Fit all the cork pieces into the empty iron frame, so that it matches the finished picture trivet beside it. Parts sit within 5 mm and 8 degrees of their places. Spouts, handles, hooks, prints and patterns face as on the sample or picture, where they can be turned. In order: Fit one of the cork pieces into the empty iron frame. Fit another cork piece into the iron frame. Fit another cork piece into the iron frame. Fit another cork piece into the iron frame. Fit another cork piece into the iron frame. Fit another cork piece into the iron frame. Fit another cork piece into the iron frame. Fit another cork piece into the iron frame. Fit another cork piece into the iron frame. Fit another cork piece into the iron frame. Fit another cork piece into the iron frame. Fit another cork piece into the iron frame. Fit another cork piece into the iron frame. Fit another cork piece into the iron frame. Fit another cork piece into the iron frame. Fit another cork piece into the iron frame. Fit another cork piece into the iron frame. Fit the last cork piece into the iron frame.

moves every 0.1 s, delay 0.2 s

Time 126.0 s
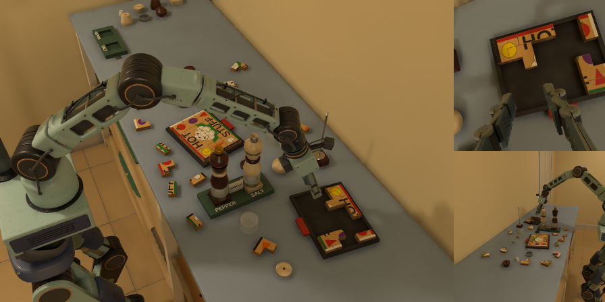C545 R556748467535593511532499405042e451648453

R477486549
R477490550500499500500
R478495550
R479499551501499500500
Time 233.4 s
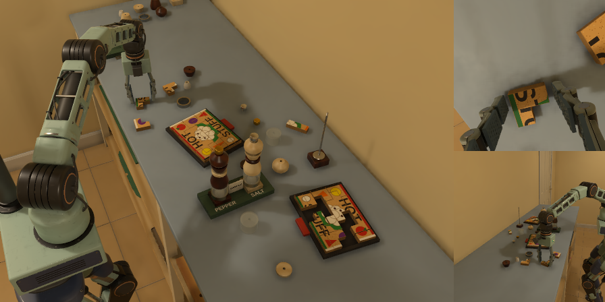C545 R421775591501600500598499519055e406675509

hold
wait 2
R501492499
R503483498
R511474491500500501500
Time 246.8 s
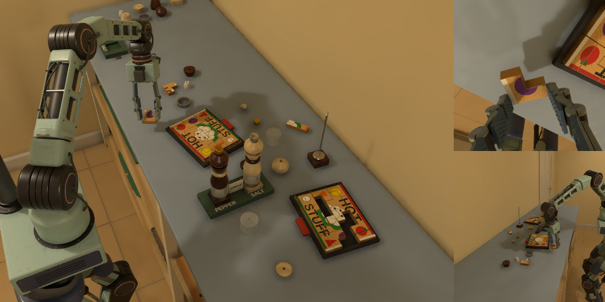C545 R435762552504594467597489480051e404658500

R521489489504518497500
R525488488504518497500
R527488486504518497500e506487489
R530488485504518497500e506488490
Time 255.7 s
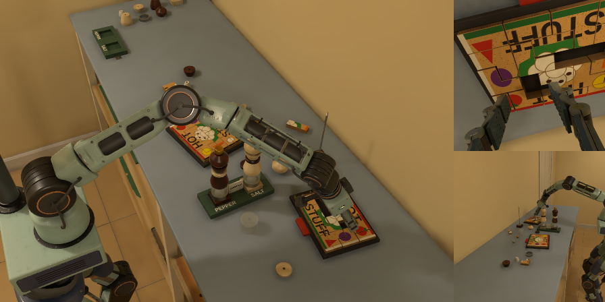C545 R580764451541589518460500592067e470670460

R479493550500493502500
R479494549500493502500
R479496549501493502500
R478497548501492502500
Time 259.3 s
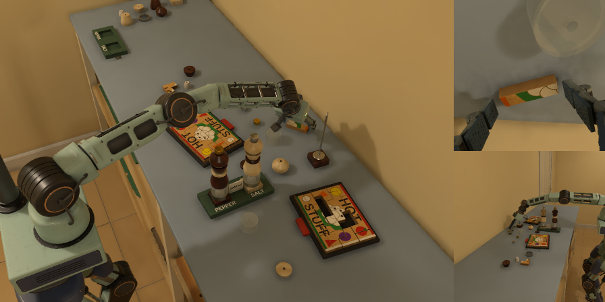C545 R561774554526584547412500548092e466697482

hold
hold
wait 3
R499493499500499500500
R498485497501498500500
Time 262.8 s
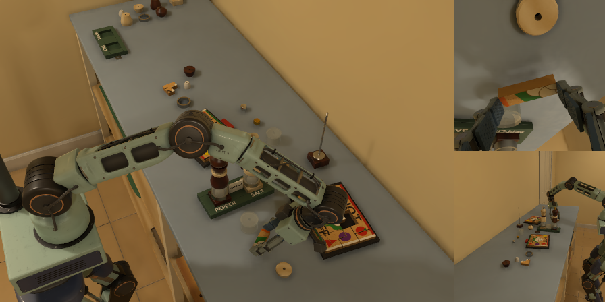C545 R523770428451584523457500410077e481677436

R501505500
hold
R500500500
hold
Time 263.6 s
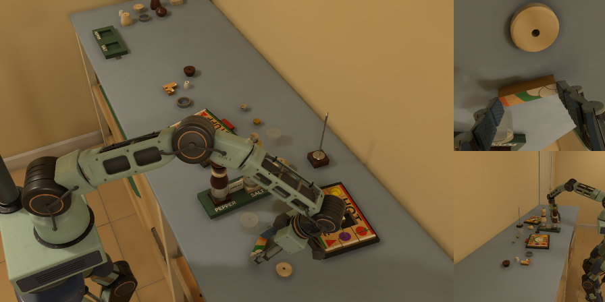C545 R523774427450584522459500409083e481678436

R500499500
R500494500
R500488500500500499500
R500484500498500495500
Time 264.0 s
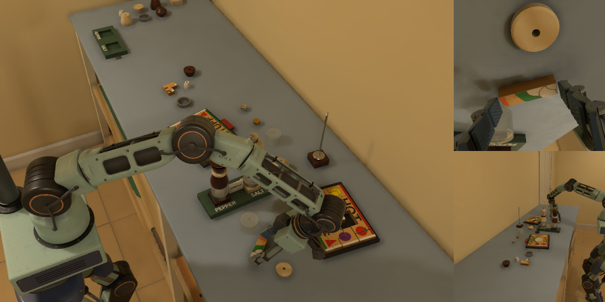C545 R523774427450584522459500409082e481678436

R499484501496500491500
R498487502494500488500
R497491501493500486500
R498492501493500484500e472463523
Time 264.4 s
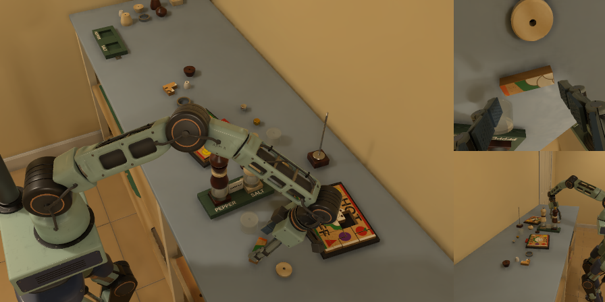C545 R522768428458589519459500409082e475665441

R499492500493500484500
R500495500493500485500
R500500500493499485500
R499505501492499485500
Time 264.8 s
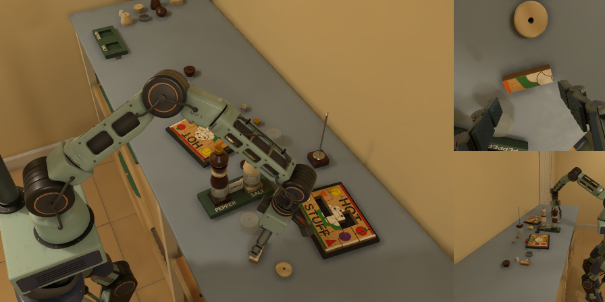C545 R522764428481598510458501409082e463651449

R498508502493500486512
R499508501494500488500
R499506500496500491500
R499504501497500494500
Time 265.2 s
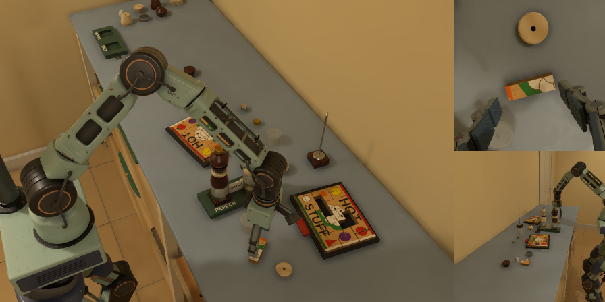C545 R521767428502600499459500409088e453643454

R499504500498500496500
R500502500499500497500
hold
hold
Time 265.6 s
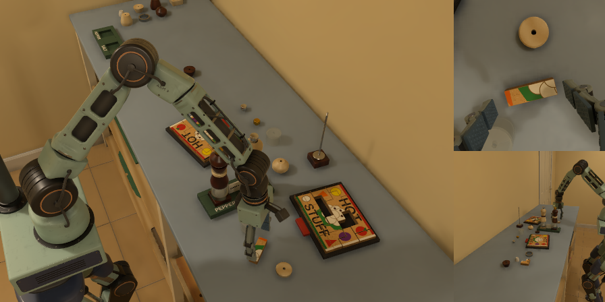C545 R521768428511599495459500409094e451641455

hold
R500506500
R499512500
R499513500
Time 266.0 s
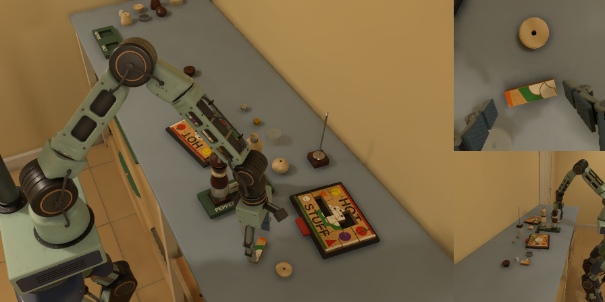C545 R521769429512599495459500409094e451642455

R500511500
R500507500
hold
hold
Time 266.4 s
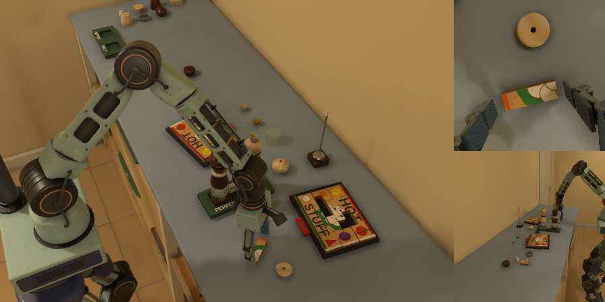C545 R521774429511599495459500409094e453644455

R500499500500500500479
hold
hold
hold
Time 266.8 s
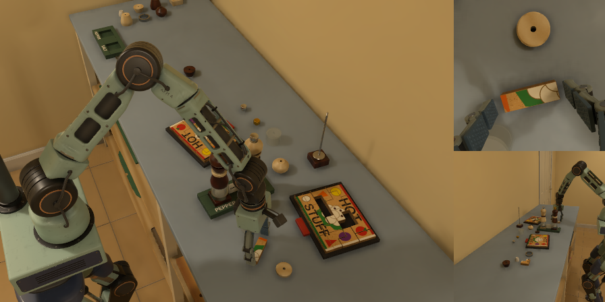C545 R521774429511599495459500409086e453644455

hold
hold
R500500500500500500495
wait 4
R500492500
R501483500500499500500
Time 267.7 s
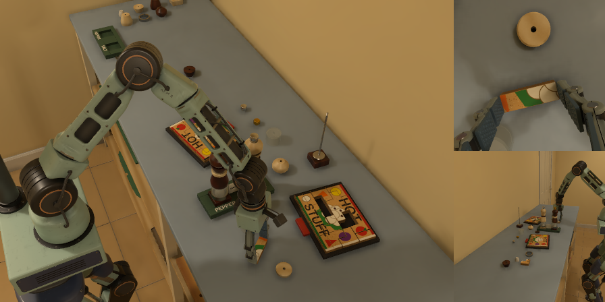C545 R521774429512599495459500409077e453644455

R503470502500496500500
R506463505500492501500
R515463511500488501500
R525470518500485501500
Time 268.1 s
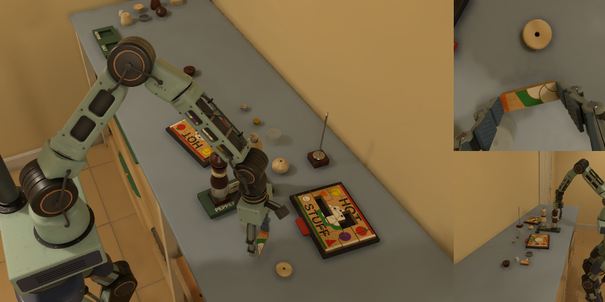C545 R522762429512599496465500406077e448639454

R536482526500484501500e512512506
R543493531500484500500
R546499533500484500500
R547500532501484499500
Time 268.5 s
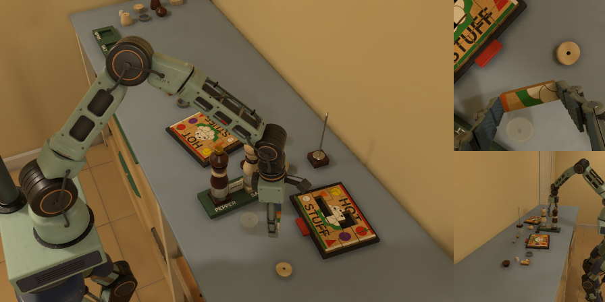C545 R536753440511599498487500401077e452643456

R546501533501485499500
R545502533501485499500
R544509532501485498500
R541516528501485498500
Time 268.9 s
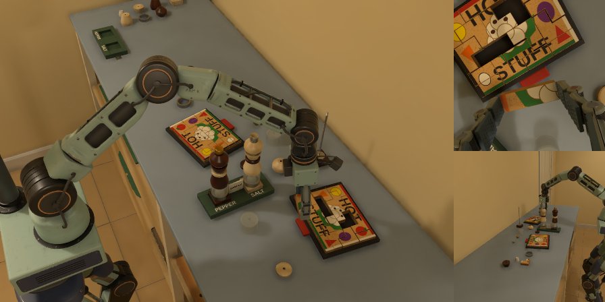C545 R556753454510599501511499401077e465657456

R530522521501488498500
R518524513501491498500
R510519507501494498500
R506514503500496499500
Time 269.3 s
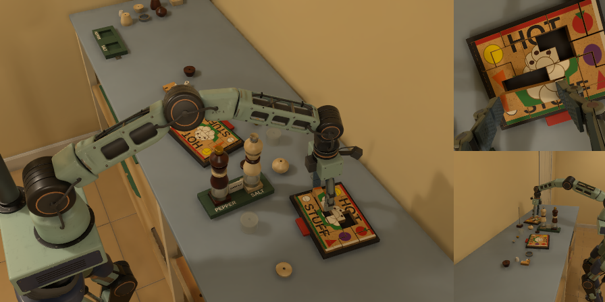C545 R569762463511599503529500404077e475675454

hold
R500503500
hold
hold
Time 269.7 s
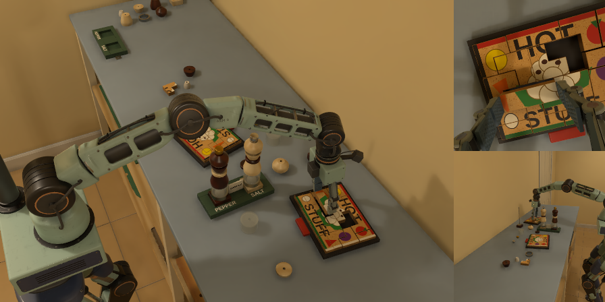C545 R571766464512599503532499405077e477678454

hold
R500502500
R500504500
R500506500
R500506500
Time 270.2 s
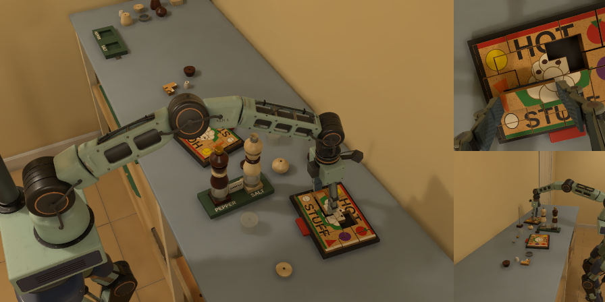C545 R570767464512599503532499405077e477678454

R500506500
R500505499
R500506499
R500506500
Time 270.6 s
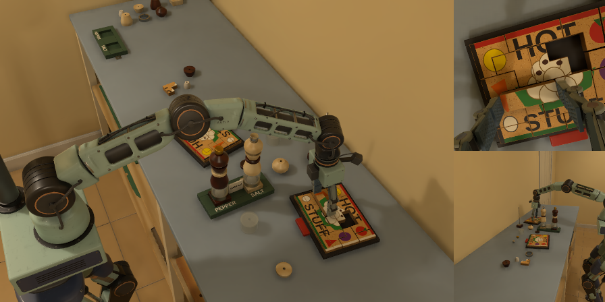C545 R571769464512599503532500405077e477679454

R500505500
hold
hold
hold
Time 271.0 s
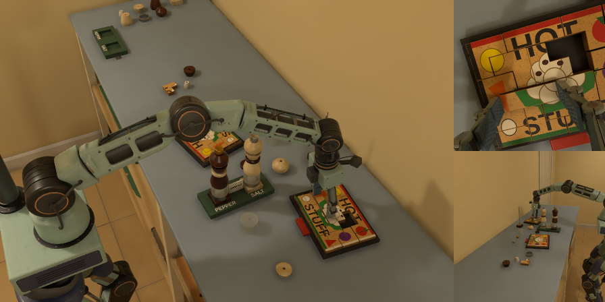C545 R571771464512599503532500405077e477680454

R500500500500500500510
R500500500500500500505
hold
hold
R500498500
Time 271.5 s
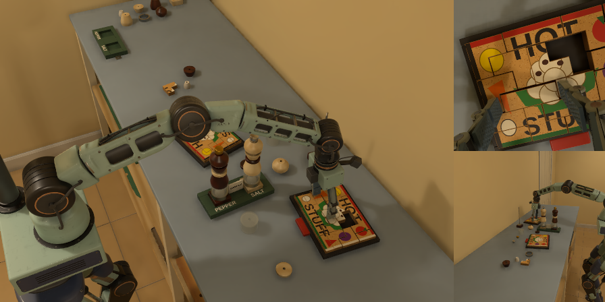C545 R570771464512599503532500405084e477680454

R500492501
R497487505500500501500
R488485516498499504500
R479486527496497507486
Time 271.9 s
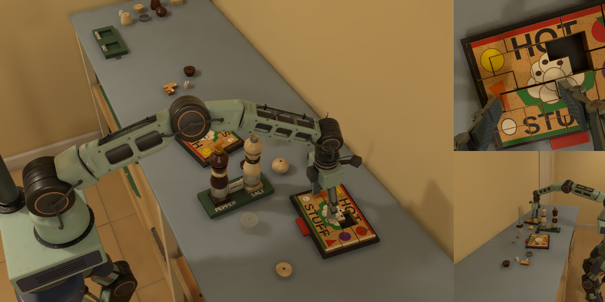C545 R570769464512599503532500405082e477679454

R472486536495497509500
R469487539495497510500
R467488540496497509500
R465490539497498508500
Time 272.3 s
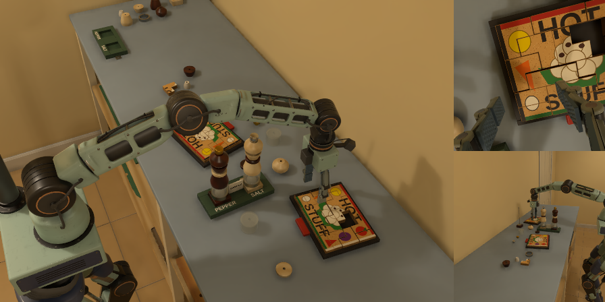C545 R561762477501600498535498407068e475680461

R463491538497498507500e486498524
R463493536497498507500
R461496536497497507500
R460497534497497506500
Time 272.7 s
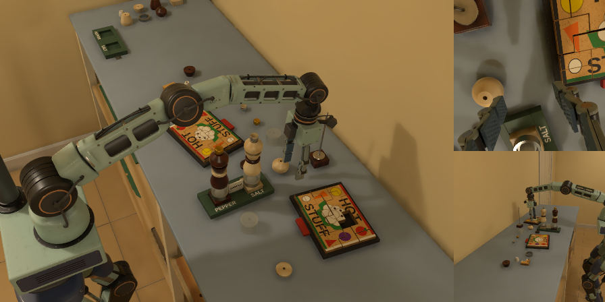C545 R546758493490599493539497408068e469680471

R459499533497497506500
R458500532498497507500
R457502531498498507500
R457502530497498506500
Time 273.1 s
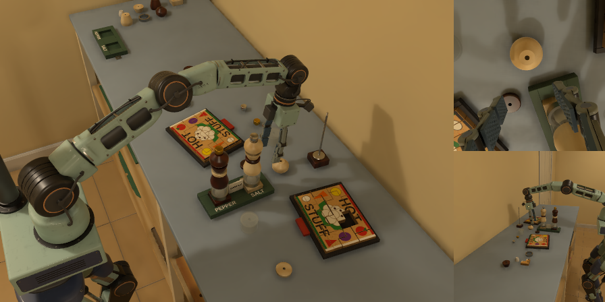C545 R529757508482598488543497410068e462677480

R456503530497497506500
R457504529498497506500
R457504529498497506500
R457504530498497506500
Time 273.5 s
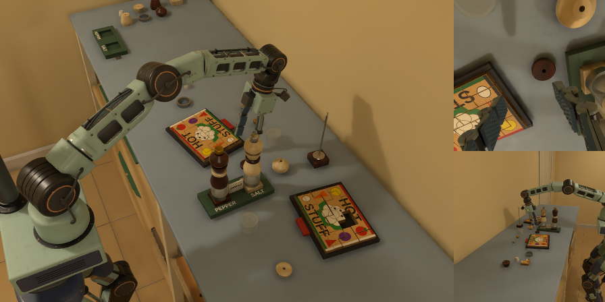C545 R510758522474595483547497412068e454676487

R457504531498497505500e483508517
R458504530498498505500e484510516
R458504530498498505500e487513515
R462504527499498505500e490514514
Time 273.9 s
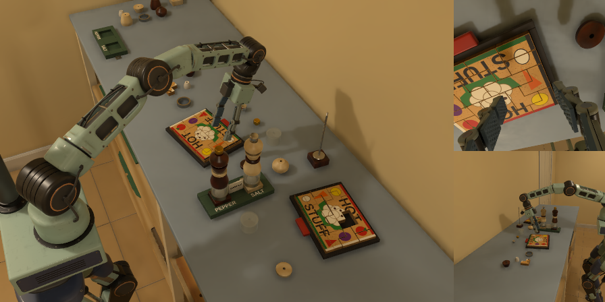C545 R491760535468592479551498414068e447679494

R470504521499498504500
R479502515499499503500
R490501507
R497501502
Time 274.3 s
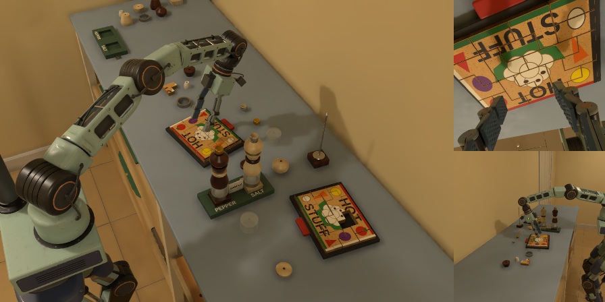C545 R476762545463590476554499416068e443685499

hold
hold
hold
B500503500
B500507500
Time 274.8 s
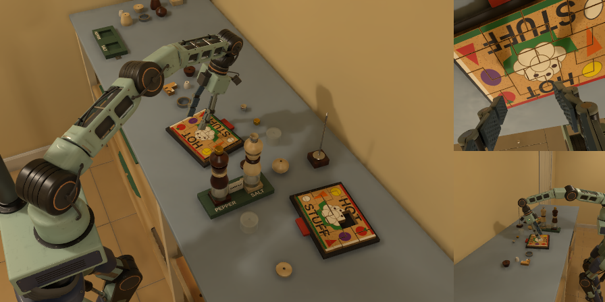C545 R475762547462589476554499416068e443685499

B500512500
B500516500
B500520500
B500524499
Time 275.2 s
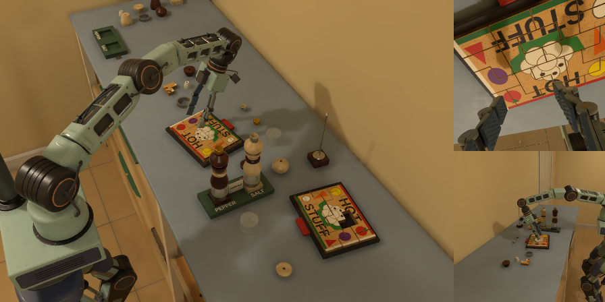C545 R472762552462589476553500416068e441685503

B500528499
B500531500
B500532500
B500534499
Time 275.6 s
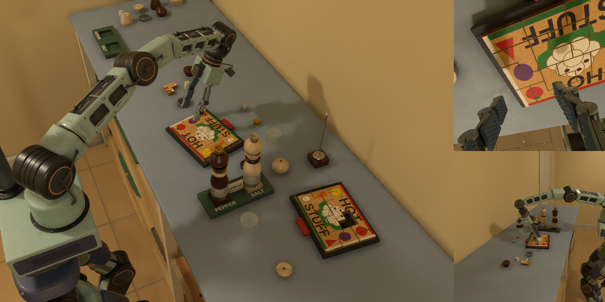C545 R468762561462589476553500415068e436685514

B500536499
B500538500
B500538500
B500538500
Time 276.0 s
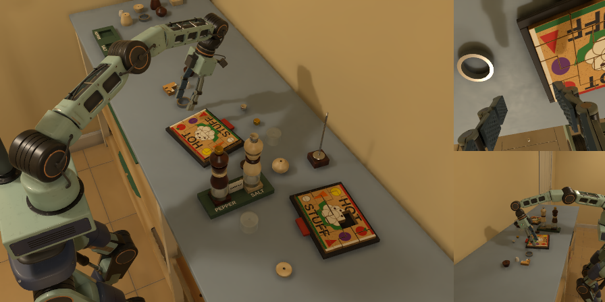C545 R461762575462589476553500415068e429685528

B500538499
B501536499
B501534499
B500532500
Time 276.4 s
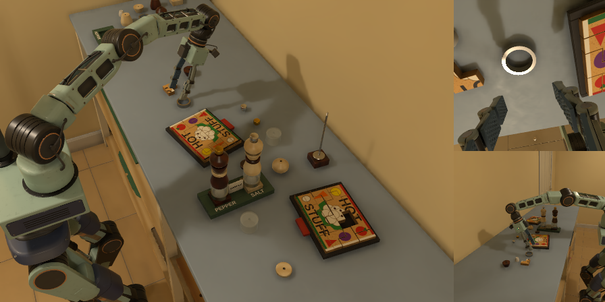C545 R455762590462589476553499415068e423685542

B500530500
B500526500
B500523500
B500519500
